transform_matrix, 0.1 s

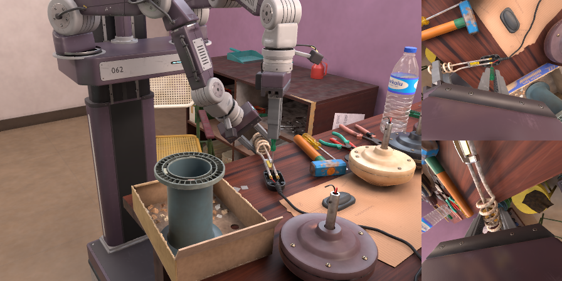R 434 203 865, 6 70 -71, -43 -62 -65, 41. L 597 84 988, 5 -1 -100, 59 -81 4, 12. Camera 1161 -488 1313, -75 52 -40, 57 82 1
right matrix: 0.902 -0.428 0.058 0.434 -0.341 -0.624 0.703 0.203 -0.265 -0.654 -0.709 0.865; gripper: 0.041
left matrix: 0.809 0.585 0.052 0.597 0.587 -0.810 -0.015 0.084 0.033 0.042 -0.999 0.988; gripper: 0.012

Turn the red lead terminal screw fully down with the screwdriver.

right matrix: 0.903 -0.427 0.056 0.434 -0.339 -0.623 0.705 0.203 -0.266 -0.655 -0.707 0.865; gripper: 0.032
left matrix: 0.439 0.897 0.049 0.597 0.898 -0.439 -0.008 0.084 0.014 0.048 -0.999 0.990; gripper: 0.000
